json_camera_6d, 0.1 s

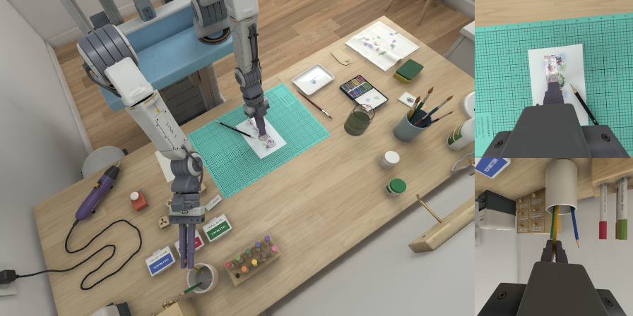R -124 260 626, 2 100 -7, 99 -3 -16, 6. L 94 -99 946, 26 65 71, -84 51 -17, 0. Camera 839, -8 -42 -90
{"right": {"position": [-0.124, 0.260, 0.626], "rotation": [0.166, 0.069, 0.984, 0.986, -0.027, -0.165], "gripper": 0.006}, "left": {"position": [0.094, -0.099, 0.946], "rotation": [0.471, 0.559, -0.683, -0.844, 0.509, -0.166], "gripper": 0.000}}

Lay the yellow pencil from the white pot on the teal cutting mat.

{"right": {"position": [-0.127, 0.231, 0.574], "rotation": [0.200, 0.055, 0.978, 0.980, -0.032, -0.198], "gripper": 0.000}, "left": {"position": [0.094, -0.098, 0.948], "rotation": [0.472, 0.560, -0.681, -0.844, 0.509, -0.166], "gripper": 0.000}}
